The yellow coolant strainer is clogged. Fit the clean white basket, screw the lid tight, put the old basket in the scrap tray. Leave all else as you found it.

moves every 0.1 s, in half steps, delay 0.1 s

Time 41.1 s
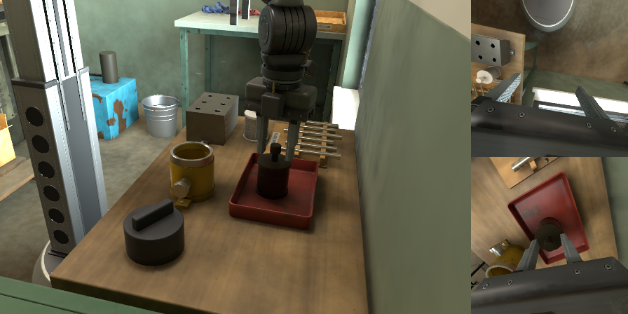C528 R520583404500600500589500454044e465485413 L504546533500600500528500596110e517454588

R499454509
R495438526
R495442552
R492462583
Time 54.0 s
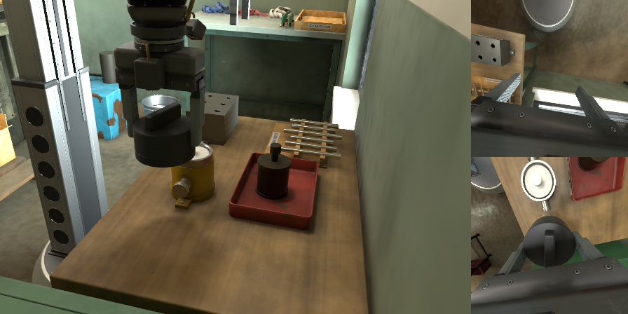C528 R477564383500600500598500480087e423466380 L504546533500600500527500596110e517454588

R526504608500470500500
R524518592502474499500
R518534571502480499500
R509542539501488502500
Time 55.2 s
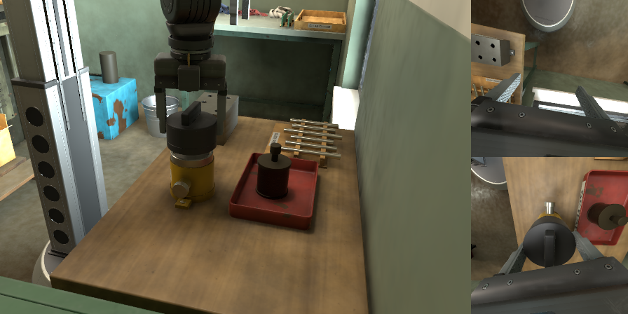C528 R483573404499600500600501501087e436470386 L504546533500600500528500596110e517454588

R500514500
R498516501
R501514502
R501512502
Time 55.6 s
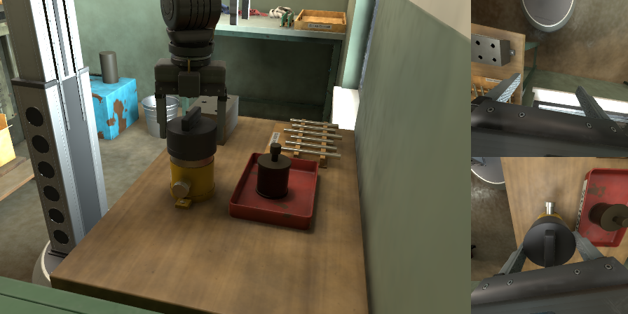C528 R483576404499600500600501501087e436472386 L504546533500600500528500596110e517454588

R500510500
R500504500
hold
hold
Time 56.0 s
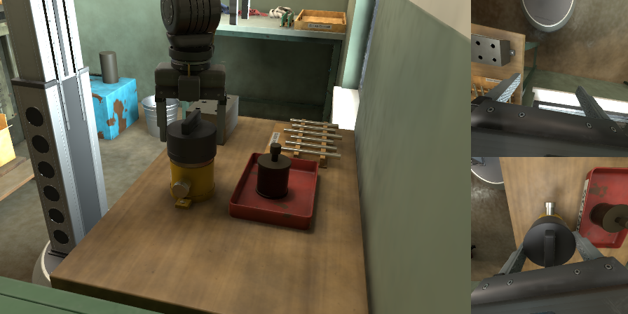C528 R483577404499600500600501501086e437472386 L504546533500600500528500596110e517454588

R500504500502524499500
R500504500501550497500
R500504500499578498500
R500504500499596498500
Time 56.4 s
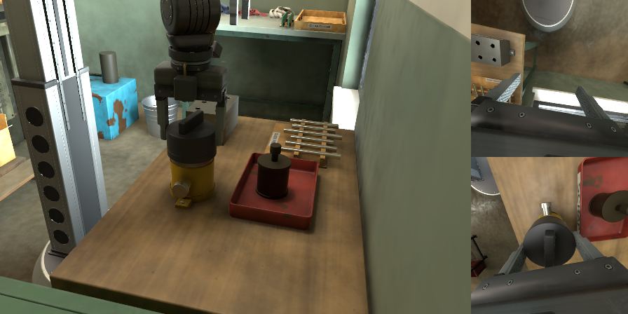C528 R483577404499600500595501469087e436474386 L504546533500600500528500596110e517454588

R500504500499604498500
R502504499500606500500e495512498
R502504499500606500500
R502504499500606500500
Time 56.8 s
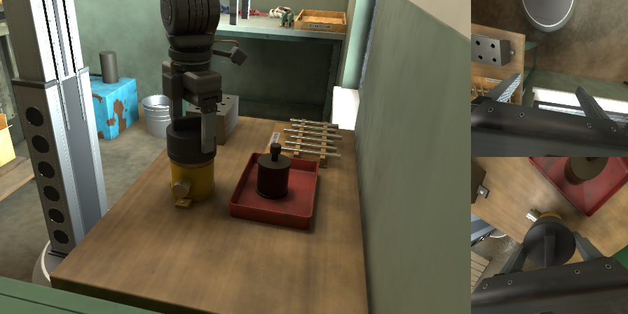C528 R483577404499600500547501411087e434477385 L504546533500600500528500596110e517454588

R502504499500606500500
R502504499500606500500
R502504499500606500500
R502504499500606500500e497510499
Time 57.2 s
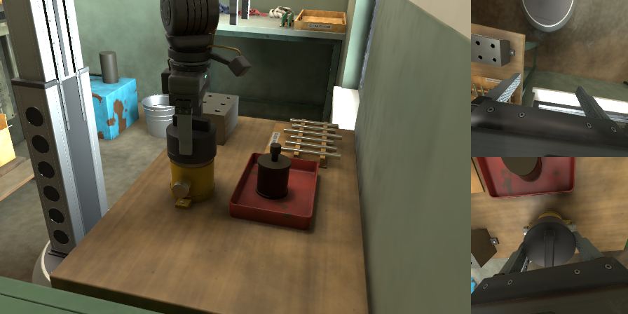C528 R483577404500600500472500404087e433480384 L504546533500600500528500596110e517454588

R502504499500608500500
R502504499500606500500
R502504499500608500500
R502504499500608500500
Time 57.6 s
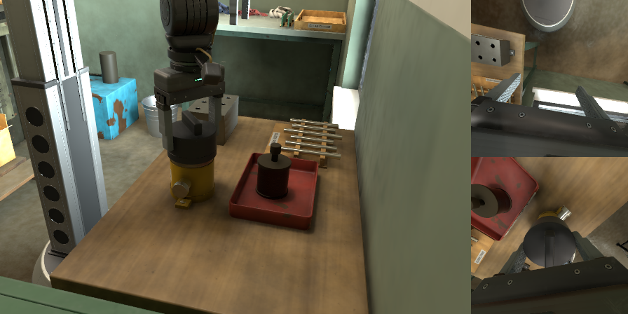C528 R483577404500600500413500451087e432483384 L504546533500600500528500596110e517454588

R502504499500608500500
R502504499500606500500e498512501
R500504500500606500500
R500504500500606500500
